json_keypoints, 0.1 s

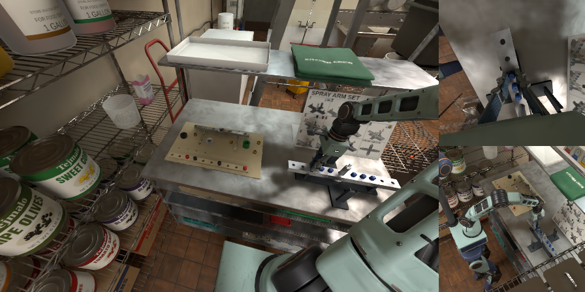R 488 -153 96, 1 0 -100, 100 1 1, 18. Base. Camera -6 154 678, 65 16 -75, 24 -97 0
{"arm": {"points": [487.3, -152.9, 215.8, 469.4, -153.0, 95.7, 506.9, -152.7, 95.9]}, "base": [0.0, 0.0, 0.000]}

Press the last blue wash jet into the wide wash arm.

{"arm": {"points": [487.8, -153.0, 211.3, 478.2, -152.9, 91.3, 498.2, -152.8, 91.3]}}
